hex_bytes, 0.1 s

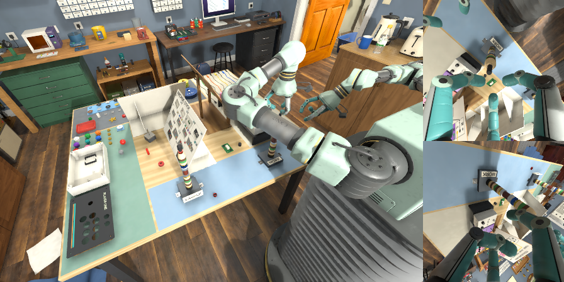R 421 599 754, -66 75 0, -75 -66 0, 50, tips 0 28 103, 31 17 147, -31 17 147. L 267 521 712, 0 100 1, 18 1 -98, 33, tips 0 25 132, 21 -12 132, -21 -12 132. Base. Camera 857, -4 70 71, 100 5 0

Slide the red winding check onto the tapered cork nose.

800800800800800800A628008008008008008008008008006F98868367F97F483ECDC800800800800800800800800800800800800
